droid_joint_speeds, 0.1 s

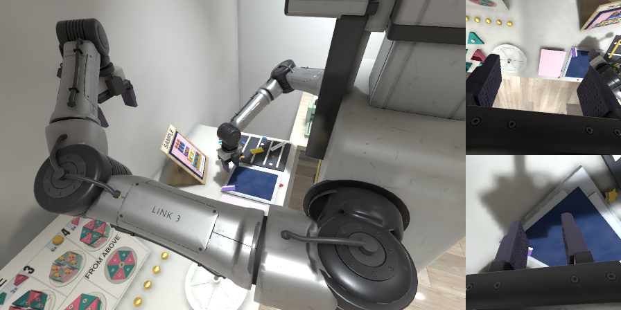R joints 70 51 -107 108 66 -64 95, 430 -264 55, 0 0 -100, -52 -85 0, 43. L joints 92 9 -63 66 80 -115 56, 606 35 465, 0 0 -100, 0 -100 0, 94. Torso joints 587. Base. Camera 111 383 763, 32 -67 -67, -92 -40 -4

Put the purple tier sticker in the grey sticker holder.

[-0.14, -0.36, 0.17, 0.21, -0.17, -0.32, 1.65, 0.26, 0.02, -0.01, 0.01, -0.02, 0.01, -0.01, 0.00, 0.00, -0.012, 0.000, 0.000, 0.00]
